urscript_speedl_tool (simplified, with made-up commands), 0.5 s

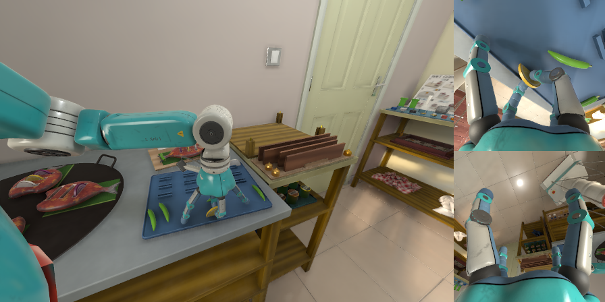R 435 -91 -163, 0 100 0, -77 0 64, 126, tips 0 -73 123, 72 0 123, 0 72 123, -72 0 123. L -25 313 296, -1 100 0, -36 -1 93, 4, tips 0 10 120, 77 0 122, 0 -7 119, -82 0 120. Base. Head 40 27. Camera 332, 0 45 89, 100 0 0

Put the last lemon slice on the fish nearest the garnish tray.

right: speedl(in_tool([0.000, 0.000, 0.000, 0.00, 0.00, 0.00]), a=5)
right: rq_move(0)
right: set_thumb([0.000, 0.000, 0.000])
right: set_index([0.000, 0.000, 0.000])
right: set_middle([0.000, 0.000, 0.000])
right: set_ring([0.000, 0.000, 0.000])
left: speedl(in_tool([-0.001, 0.013, -0.007, 0.00, 0.00, 0.00]), a=5)
left: rq_move(254)
left: set_thumb([0.000, -0.003, 0.000])
left: set_index([0.000, 0.000, 0.000])
left: set_middle([0.000, 0.004, -0.001])
left: set_ring([0.000, 0.000, 0.000])
set_base([0.000, 0.000, 0.000])
set_head([0.00, 0.00])
